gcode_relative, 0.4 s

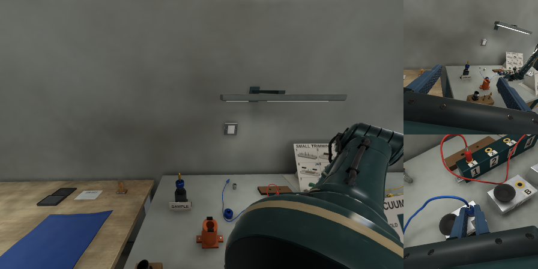R 108 -643 48, 28 -71 -65, -93 -36 -1, 15. L 383 111 400, 28 -96 -7, -96 -28 -3, 110. Base. Head -51 18. Camera 88 -73 593, 60 -74 -32, -78 -63 0

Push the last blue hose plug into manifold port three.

T1 G91 G1 X-0.2 Y0.8 Z1.6 A0.0 B0.0 C0.0 S29.6
